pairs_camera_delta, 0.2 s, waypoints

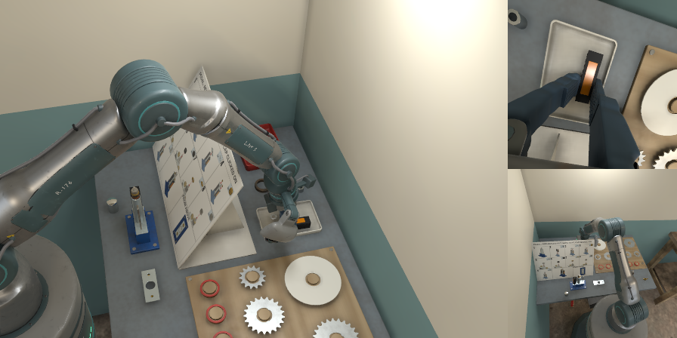R 91 145 1404, 16 64 75, 23 72 -66, 21. Base. Camera 1145, 4 -68 -73

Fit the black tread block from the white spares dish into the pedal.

position x=+3 y=-54 z=-59 rotation rx=+0.0 ry=+0.0 rz=+0.1 grip=-9 | base forward=+1 left=+0 turn_left=+0.0
